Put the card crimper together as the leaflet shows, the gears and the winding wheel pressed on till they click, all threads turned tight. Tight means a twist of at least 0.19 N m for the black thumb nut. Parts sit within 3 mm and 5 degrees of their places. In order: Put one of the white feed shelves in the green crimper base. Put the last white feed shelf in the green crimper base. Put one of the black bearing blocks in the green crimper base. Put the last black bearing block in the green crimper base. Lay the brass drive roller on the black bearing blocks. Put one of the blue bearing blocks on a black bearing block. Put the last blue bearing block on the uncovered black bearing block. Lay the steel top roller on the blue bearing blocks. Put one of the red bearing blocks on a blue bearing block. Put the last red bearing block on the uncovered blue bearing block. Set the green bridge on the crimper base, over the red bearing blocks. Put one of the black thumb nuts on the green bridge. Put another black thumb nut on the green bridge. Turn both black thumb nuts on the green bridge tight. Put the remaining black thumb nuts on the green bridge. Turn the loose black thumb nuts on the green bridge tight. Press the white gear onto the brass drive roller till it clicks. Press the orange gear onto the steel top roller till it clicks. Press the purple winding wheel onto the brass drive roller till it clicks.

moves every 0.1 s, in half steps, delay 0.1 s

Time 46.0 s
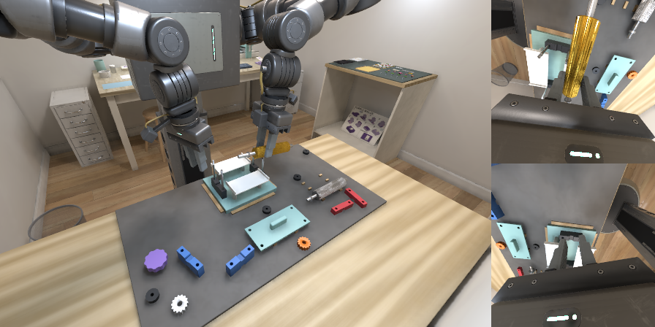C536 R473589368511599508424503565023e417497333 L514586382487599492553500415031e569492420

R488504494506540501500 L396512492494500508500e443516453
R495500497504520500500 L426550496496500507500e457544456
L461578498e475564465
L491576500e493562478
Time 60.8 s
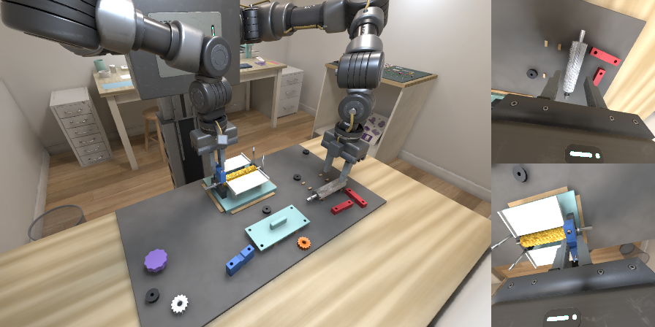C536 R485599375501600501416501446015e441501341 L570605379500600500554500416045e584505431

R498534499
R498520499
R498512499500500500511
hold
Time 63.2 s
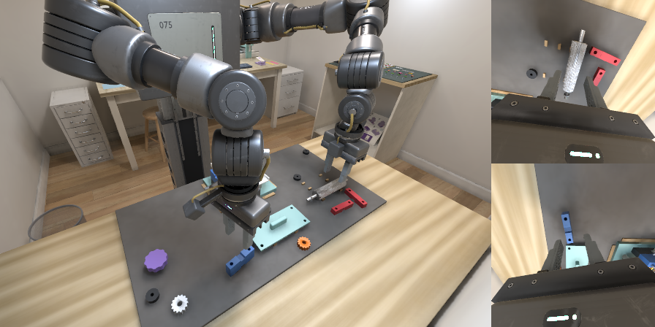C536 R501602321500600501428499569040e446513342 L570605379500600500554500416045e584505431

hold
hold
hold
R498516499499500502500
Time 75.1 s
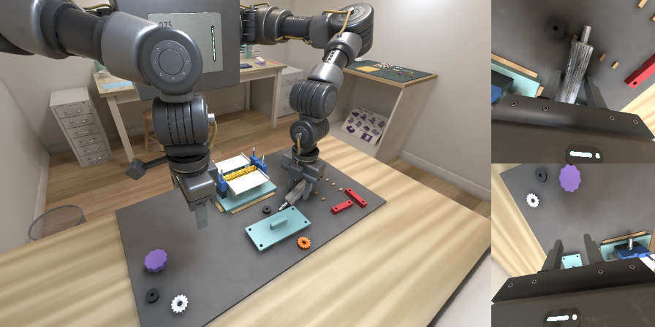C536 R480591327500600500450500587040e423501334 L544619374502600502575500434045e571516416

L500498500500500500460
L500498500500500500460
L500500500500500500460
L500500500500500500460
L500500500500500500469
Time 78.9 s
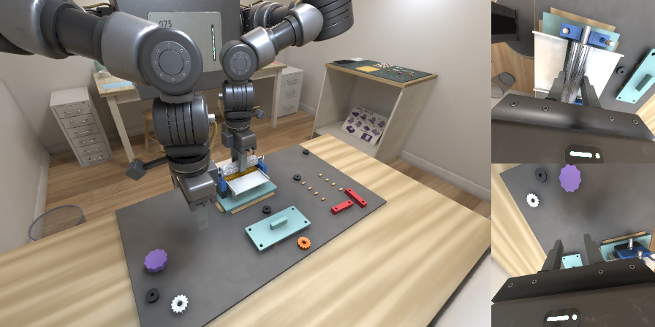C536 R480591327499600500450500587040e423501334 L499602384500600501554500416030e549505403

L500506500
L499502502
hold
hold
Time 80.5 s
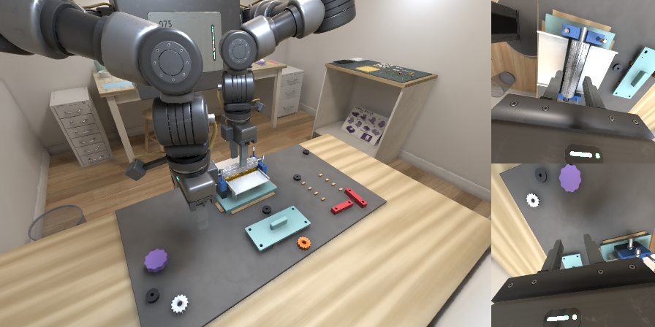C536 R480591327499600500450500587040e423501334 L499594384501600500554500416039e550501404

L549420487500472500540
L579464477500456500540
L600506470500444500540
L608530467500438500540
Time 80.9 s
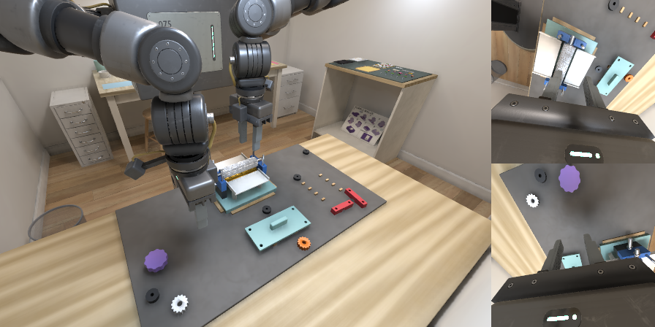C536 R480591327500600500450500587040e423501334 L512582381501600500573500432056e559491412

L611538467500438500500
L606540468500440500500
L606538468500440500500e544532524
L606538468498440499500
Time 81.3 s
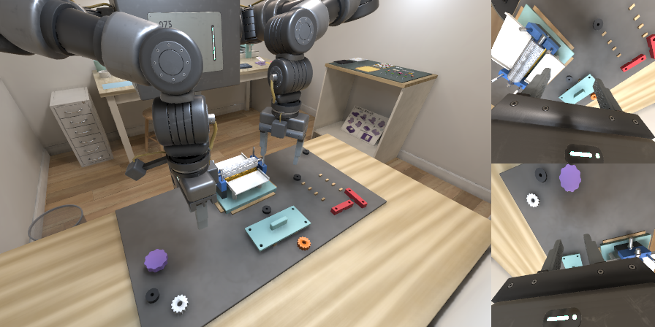C536 R480591327500600500450500587040e423501334 L532589374500600501594500466082e569498417

L607538469498440499500
L606540468498440499500
L606538468498438499500
L606540468501438498500
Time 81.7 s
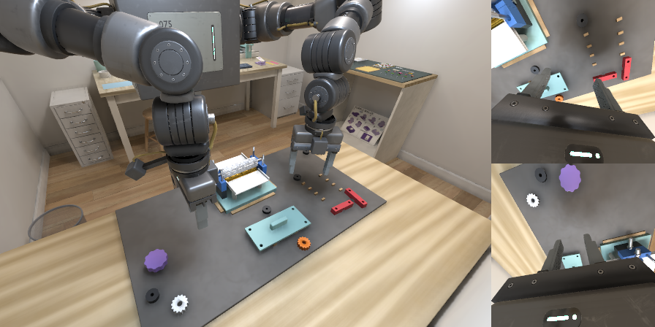C536 R480591327500600500450500587040e423501334 L549595369500600500600500500082e573503420

L605538470501440498500
L601536468498444499500
L583534473498452499500
L556532483498468499500
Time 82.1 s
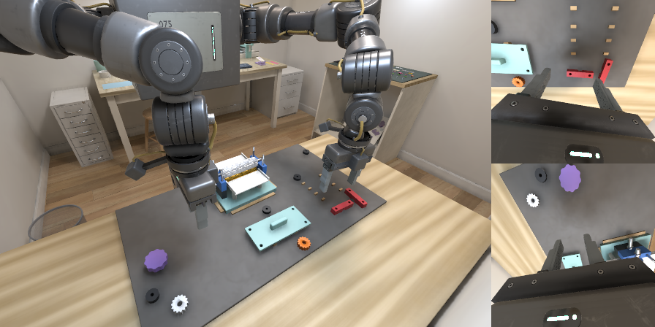C536 R480591327500600500450500587040e423501334 L569602363500600500593500537082e575511420

L527524491498484499500
hold
L501502498
hold
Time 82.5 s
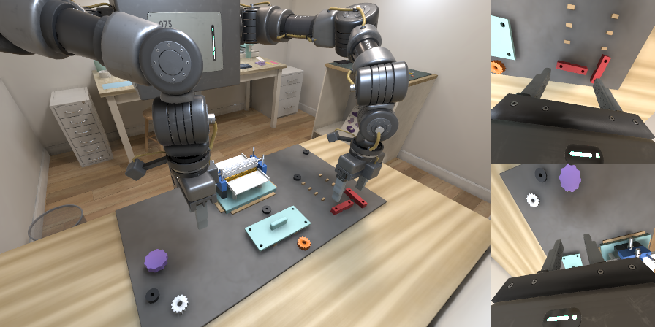C536 R480591327500600500450500587040e423501334 L574607362500600500588500547082e575515419

hold
L499516497
L499532497502500501500e490516488
L498554499502502501500e487528487
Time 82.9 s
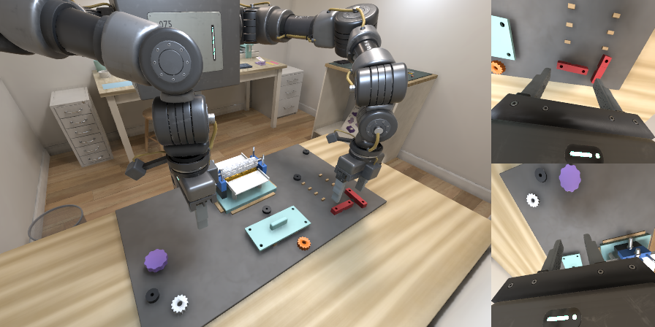C536 R480591327500600500450500587040e423501334 L574608362500600500588500547082e575516419

L498560499
L498554499
L500538500
L500520500
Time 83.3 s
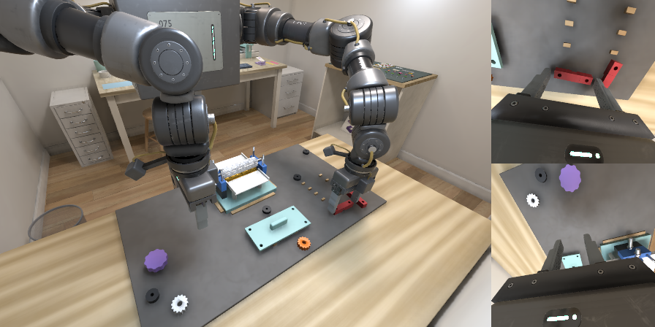C536 R480591327499600500450500587040e423501334 L574618361500600500589500546082e572522417

L500512500500500500460
L500504500500500500460
L500502500500500500460
L500500500500500500490
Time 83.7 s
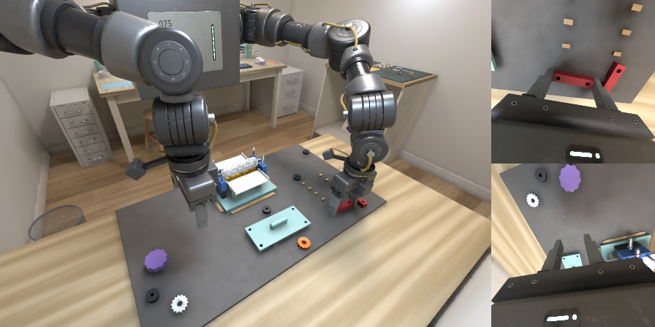C536 R480591327500600500450500587040e423501334 L574620361500600500589500546071e571524416

L500498500500500500490
L497486501500502500490
L492470503500506500500
L473450513500518500500
L449438526500534500500
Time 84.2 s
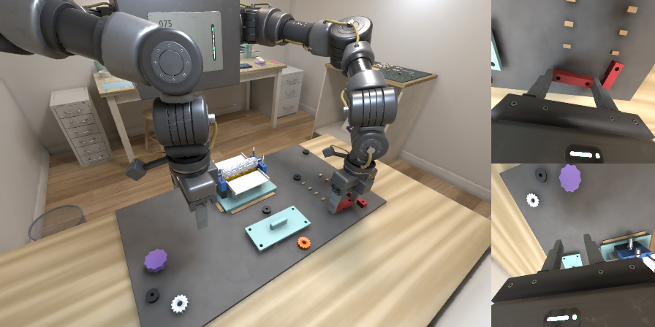C536 R480591327499600500450500587040e423501334 L573617361500600500590500544071e572522417

L427436537500548500500
L416438543500558500500
L409442546502562501500e508440515
L409444546502562501500
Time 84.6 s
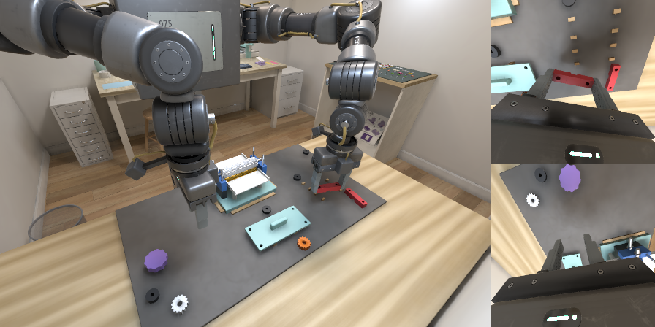C536 R480591327499600500450500587040e423501334 L558604369501600500600500509071e577510422

L409446546502562501500
L408446545502562501500
L408448545502564501500
L404454548502566501500
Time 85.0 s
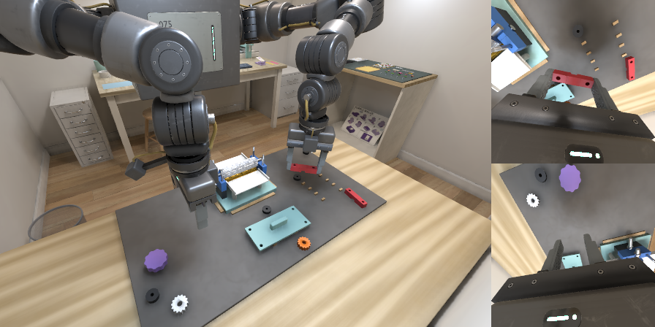C536 R480591327499600500450500587040e423501334 L543595377501600500597499474071e576503422

L401466549502568501500e467462481
L399476550502568501500e461466476
L401486549502566501500e456474471
L407492547502562501500
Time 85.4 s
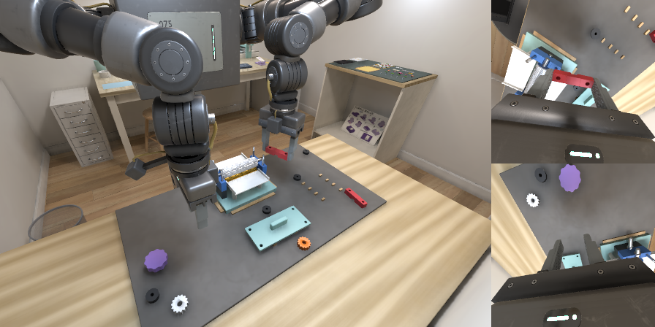C536 R480591327499600500450500587040e423501334 L525589386501600500577500436071e570495419

L428496535501550503500
L452498523501534503500
L477500511
L491500504500506500500
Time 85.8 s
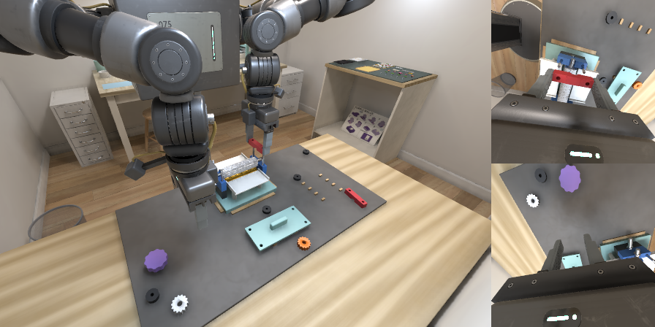C536 R480591327500600500450500587040e423501334 L512588392500600500554501416071e563493415

hold
hold
hold
L504502504501498503500
L507506508500498504500
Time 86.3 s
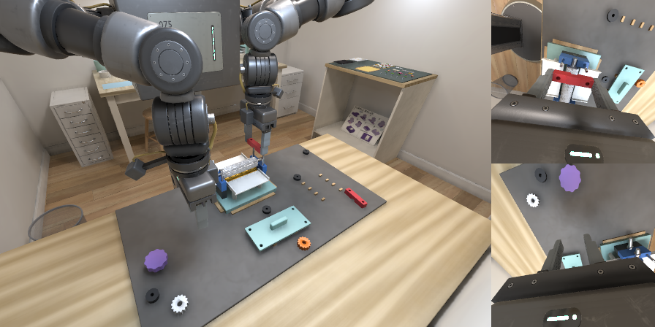C536 R480591327500600500450500587040e423501334 L512588392500600500553500415071e563493414

L512510511502500505500
L512510508500500504500
L509510505500500504500
L504510502
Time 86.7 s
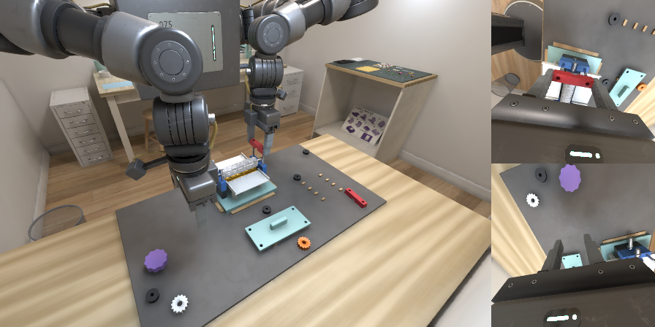C536 R480591327499600500450500587040e423501334 L514590394497600501554502416071e566495416

L500512500
L498512499
L500514500
L502516501
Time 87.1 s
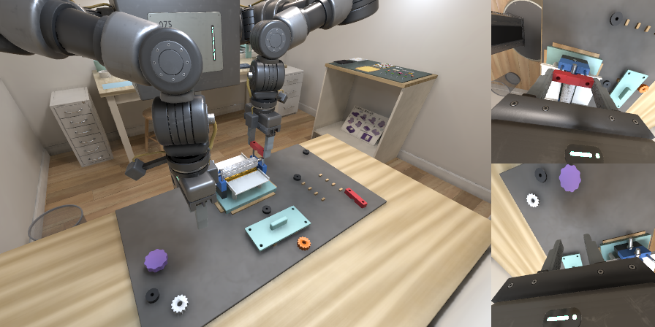C536 R480591327500600500450500587040e423501334 L514592394496600501554503416071e567497416

L502516501
L502516501
L502514501
L502514501
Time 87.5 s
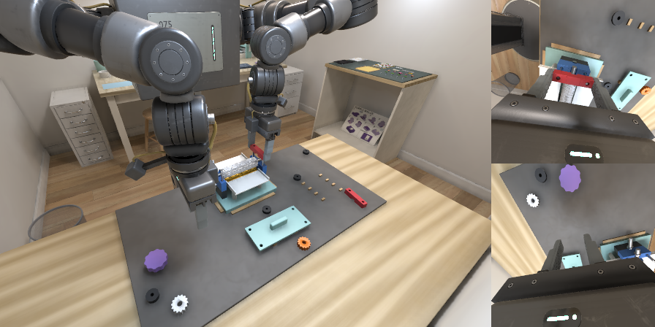C536 R480591327500600500450500587040e423501334 L514595394496600501554503416071e568500416

hold
L502504501
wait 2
L501508503500500496500
L499516502500500491500
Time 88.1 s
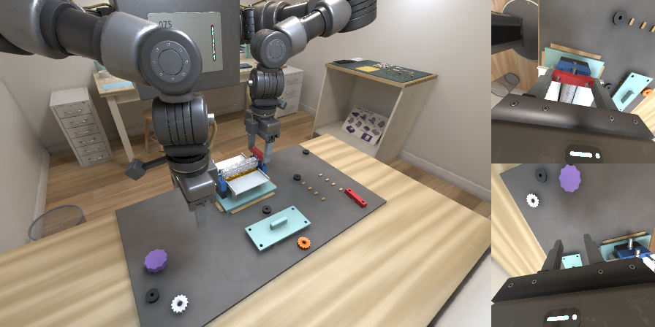C536 R480591327500600500450500587040e423501334 L514597394496600501554503416071e568501415

L499522502
L500518500
L502512501498500499500
L502508501498500499511
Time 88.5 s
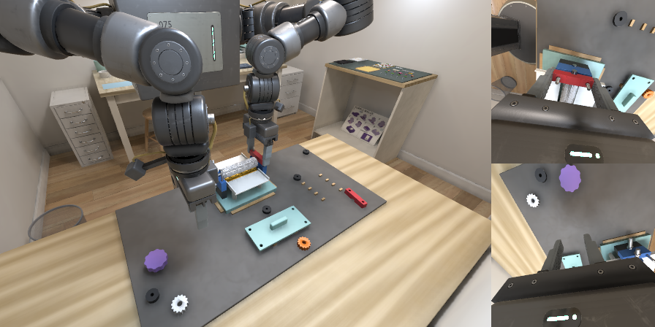C536 R480591327500600500450500587040e423501334 L514600394500600501554501416071e565503413

hold
hold
hold
L500496500
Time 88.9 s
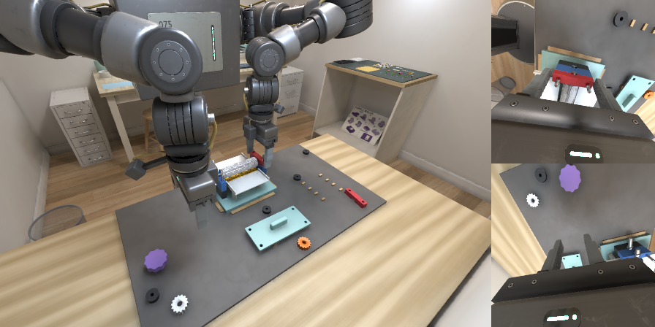C536 R480591327500600500450500587040e423501334 L514601394500600500554500416082e565504413

L500482500e496478503
L503464499
L519440494
L542428488500502500500
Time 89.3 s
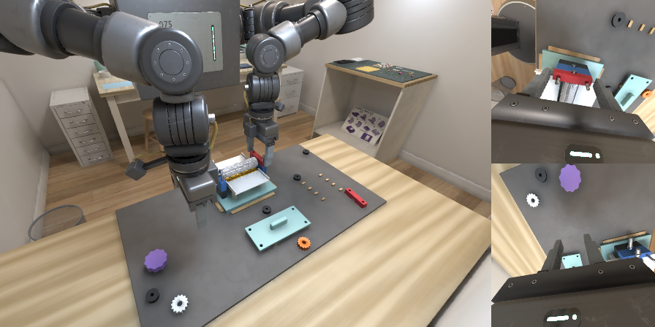C536 R480591327499600500450500587040e423501334 L515598394500600500554500416082e564501413

L574448477500504500500
L600482470500506500500
L616512465500506500500
L619524464500508500500
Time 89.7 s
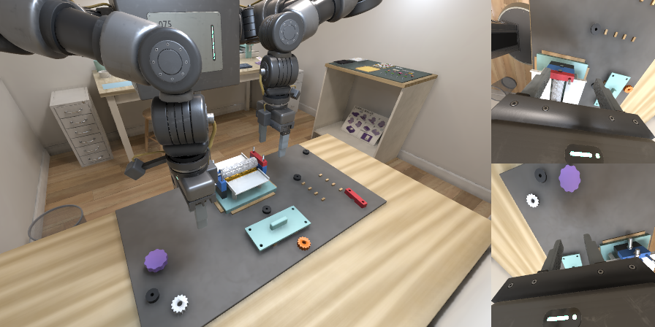C536 R480591327500600500450500587040e423501334 L526589390500600500552500414082e572494421

L616528465500508500500e538518535
L616528467500508500500e530516529
L616528467500506500500e523516521
L616528465498506499500
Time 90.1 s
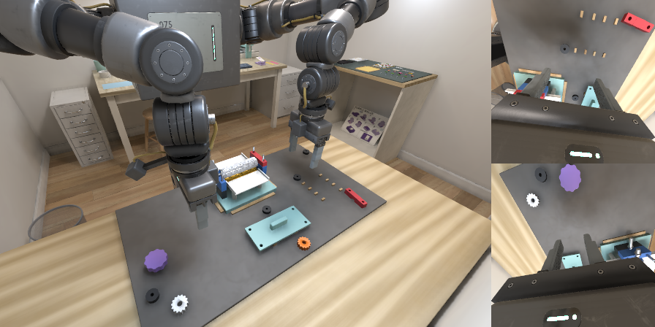C536 R480591327500600500450500587040e423501334 L548593383499600501547501412082e580497428

L616532465499506497500
L616534465499506497500
L611536467498506499500
L604536467498506499500
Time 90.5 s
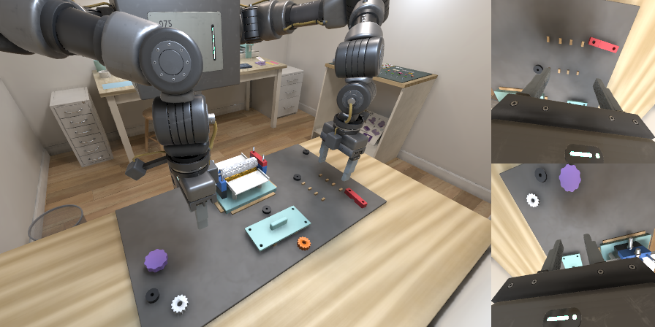C536 R480591327499600500450500587040e423501334 L573600376500600501544501410082e583503430

L583530473498506499500e496538487
L557522480e494534486
L529512492
hold
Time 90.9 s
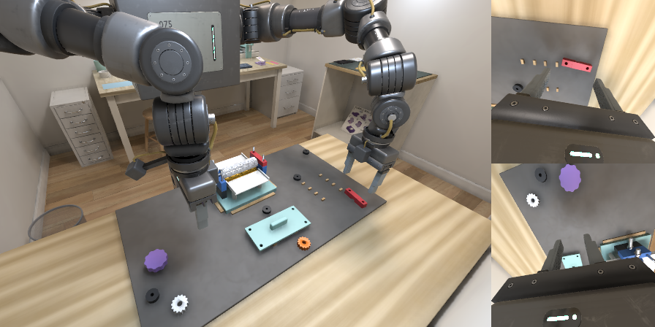C536 R480591327499600500450500587040e423501334 L587605372499600500541500409082e582509428

L500500500
hold
hold
hold
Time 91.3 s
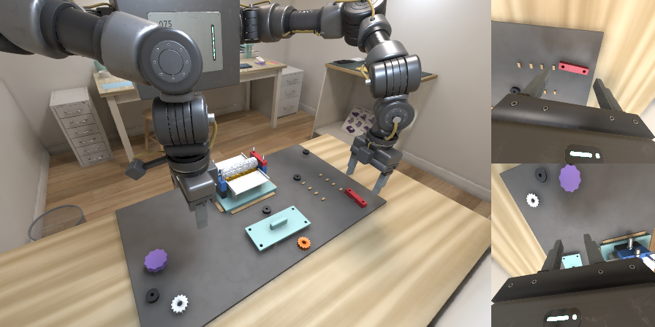C536 R480591327500600500450500587040e423501334 L588605372500600500541500409082e582510428

L501514498
L501532498500502500500
L501554498
L501562498
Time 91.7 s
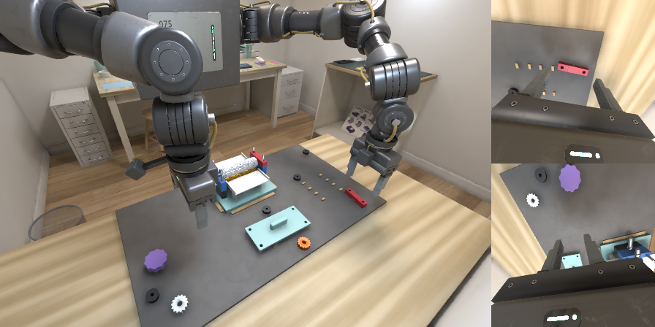C536 R480591327500600500450500587040e423501334 L588609371500600500540500408082e581513426

L501556498
L502540501
L500520500
L499510502500500500460
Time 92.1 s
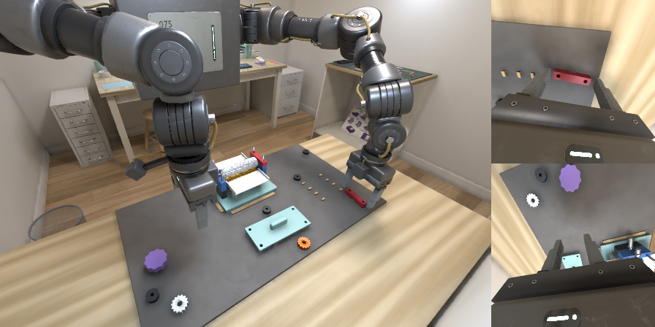C536 R480591327499600500450500587040e423501334 L588618371500600500540500408082e581519425

L500504500500500500460
L500502500501500498460
L500500500501500498460
L500498500500502500490
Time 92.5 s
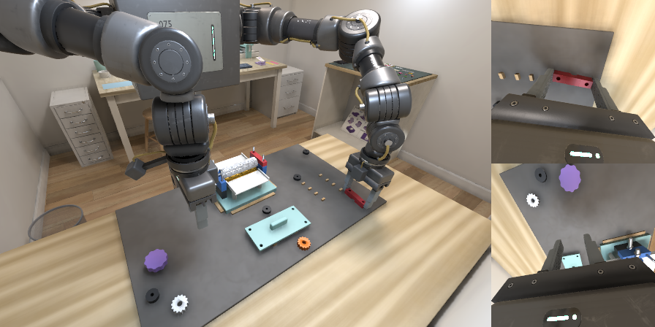C536 R480591327500600500450500587040e423501334 L588620371500600500540500408071e580520425

L498486499500502500490
L491470500500508500490
L468454502500526500500
L442448504500548500500
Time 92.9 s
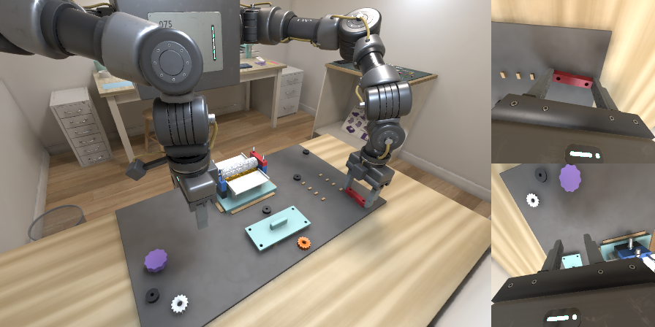C536 R480591327499600500450500587040e423501334 L587616371500600500537500407071e581516425

L421454505500564500500
L412464505500572500500e493466496
L411472504501574503500
L409474503501576503500
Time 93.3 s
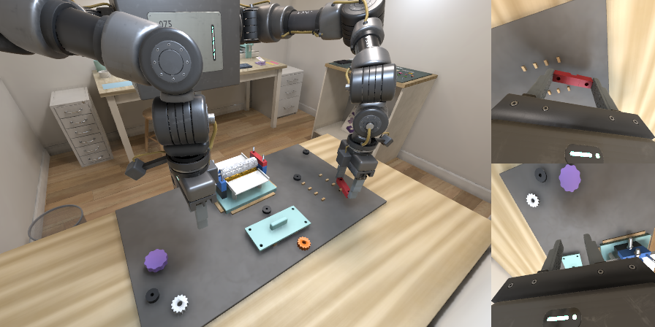C536 R480591327500600500450500587040e423501334 L573608372501600500497500400071e580509425

L411476504502576501500
L411474504500574500500
L409474503500574500500
L409474503499574502500
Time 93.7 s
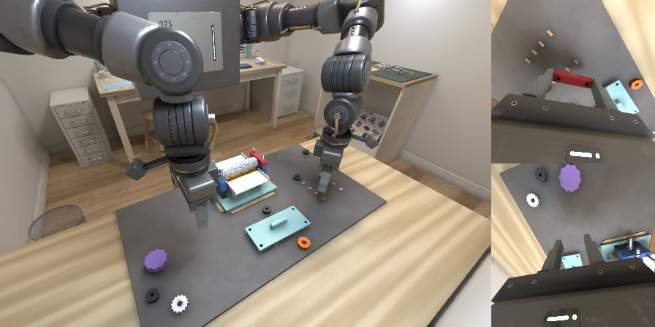C536 R480591327499600500450500587040e423501334 L558604373501600500455501411071e576504422

L408476505502576501500
L412476505502574501500e457462474
L411476504502574501500
L411476504500574500500
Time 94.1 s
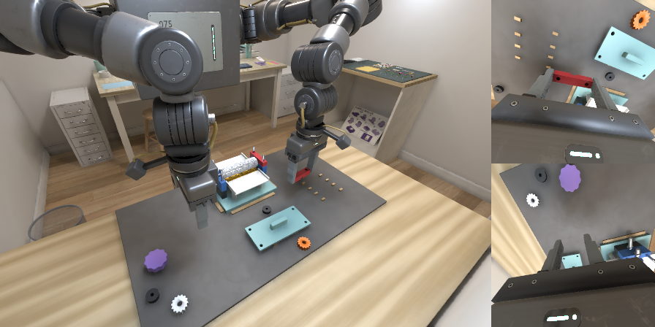C536 R480591327499600500450500587040e423501334 L541600373500600500418501443071e569498418

L408478505500576500500
L410480506499576502500
L411482504501574503500
L411480504502574501500
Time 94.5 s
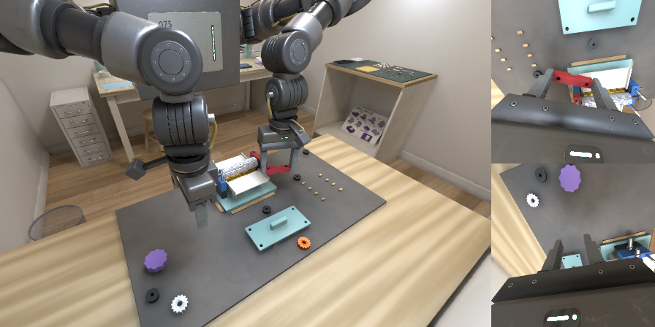C536 R480591327499600500450500587040e423501334 L524596374501600500401501488071e559492412

L411480504500574500500e430470474
L410480506500576500500
L411480504499576502500
L410482506502574501500
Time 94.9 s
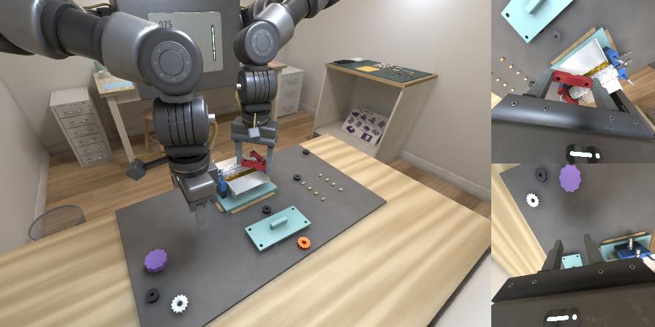C536 R480591327499600500450500587040e423501334 L505592375500600500409500542071e544486406

L415482504500572500500
L418484503500568500500
L436486503499552502500
L456490502501534503500
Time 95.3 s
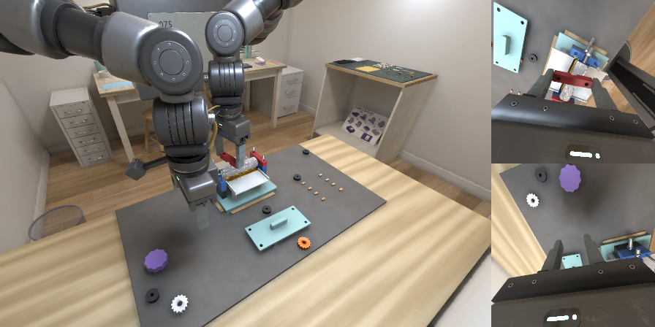C536 R480591327499600500450500587040e423501334 L490588376501600500437500578071e531483404

L479494501499518502500
hold
hold
hold
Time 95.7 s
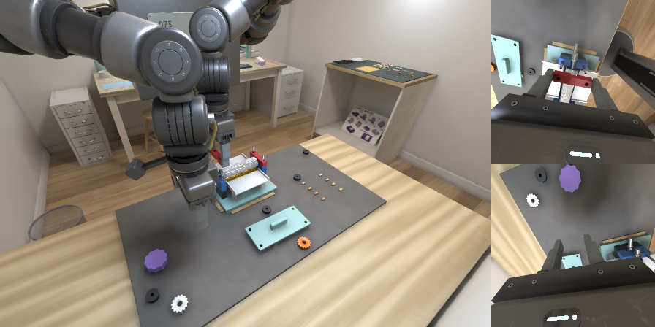C536 R480591327499600500450500587040e423501334 L486587376500600500447500585071e530482403

hold
L496504498503498499500
L493508496505498498500
L492510494
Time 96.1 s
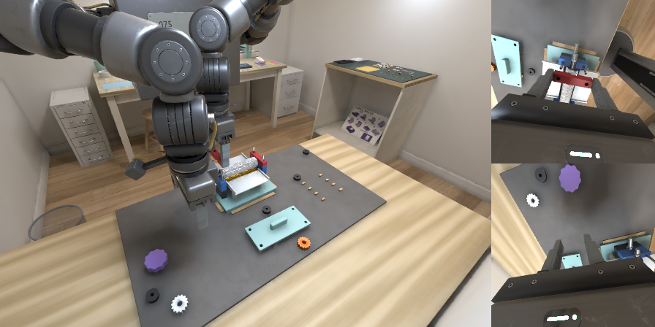C536 R480591327499600500450500587040e423501334 L485588375500600501446499584071e529483403

L492510494505500498500
L493510496
L496510500
L500512500
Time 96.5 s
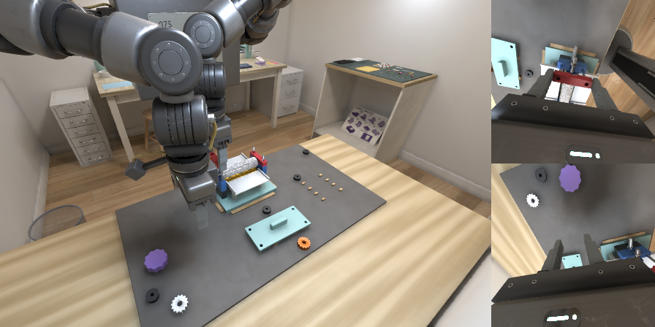C536 R480591327500600500450500587040e423501334 L484590375501600504446497584071e526485402

L502514501
L501516498
L501514498
L499514497
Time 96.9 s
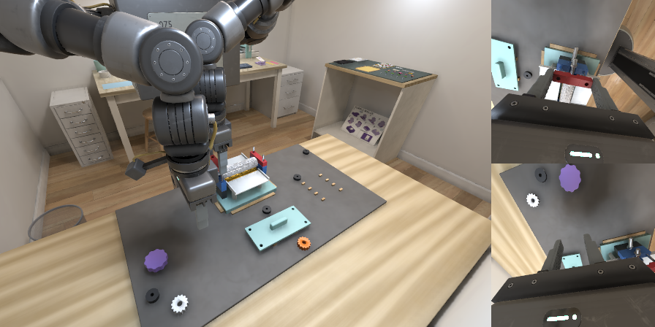C536 R480591327499600500450500587040e423501334 L484593374501600504446497584071e526487401

L500514500
L498516499
L498514499
L498510499
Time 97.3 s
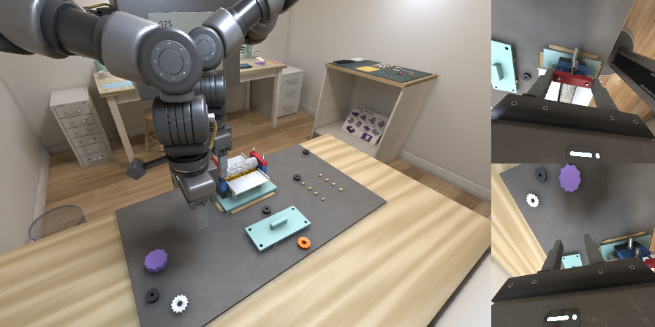C536 R480591327499600500450500587040e423501334 L484596374501600504446497584071e526489400

hold
hold
hold
L500508500496500500500
L499516502492500503500
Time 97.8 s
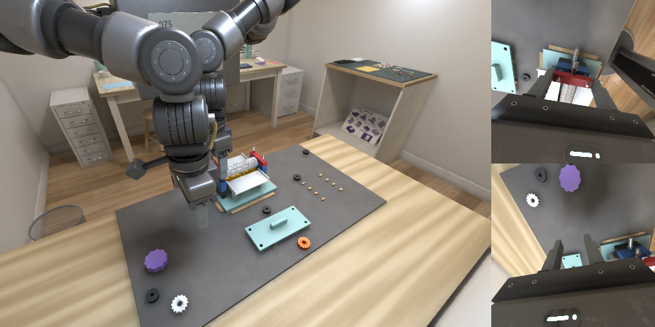C536 R480591327499600500450500587040e423501334 L484596374501600504446497584071e526490400

L499520502
L500516500
L500512500
L500508500498500499511
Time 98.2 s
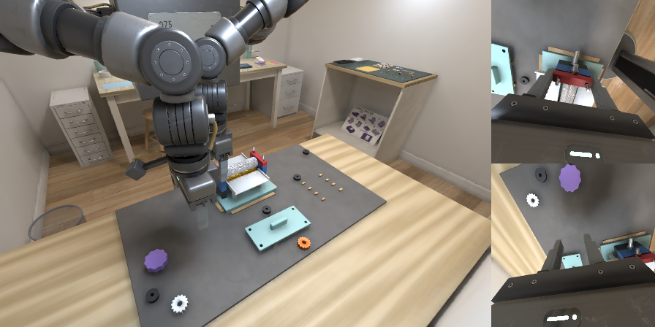C536 R480591327499600500450500587040e423501334 L484599374500600500446499584071e527492399

hold
hold
hold
R502500501 L499498502
R513502505 L501486503500498500500
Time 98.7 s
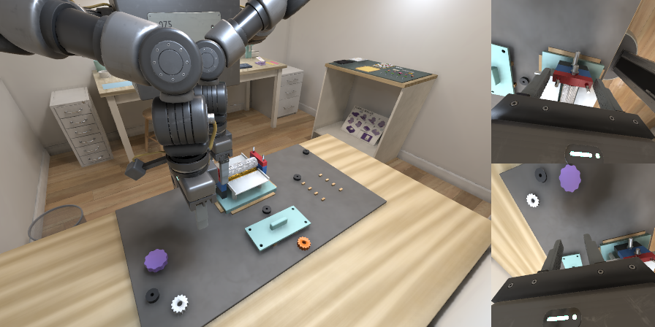C536 R480591327500600500450500587040e423501334 L484600374500600500446500584082e527492399

R530508511 L504468504500492500500
R559514521 L520452514500474500500
R584520529 L537444525500454500464
R604524534e603520541 L551458537500436500500
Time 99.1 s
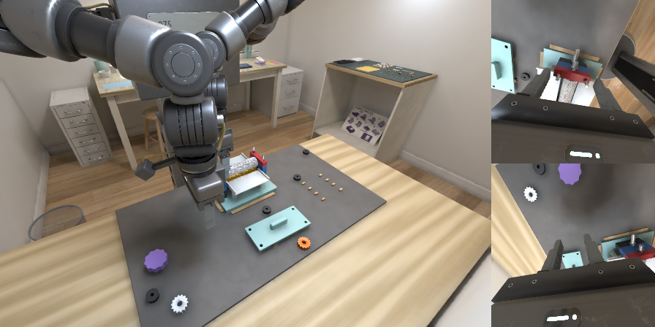C536 R485592329500600500450500587040e428503335 L485595375500600500441500581082e529489400

R609526537e605522549 L556478540500428500500
R609528537e607524559 L557494542502426501500
R606528534 L555498541502426501500
R604526533 L555498541500424500500
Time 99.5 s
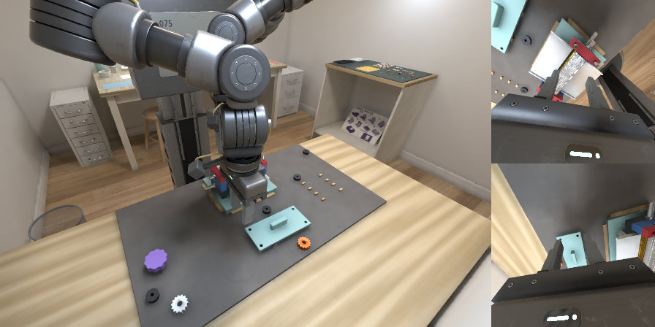C536 R504597336499600500450499587040e448507344 L495590382500600500413500548046e541486405

R598522532 L557500542501424498500
R579518526 L557500542500424500500
R554512518 L557500542500424500500
R528506507 L555500541500424500500e556500535
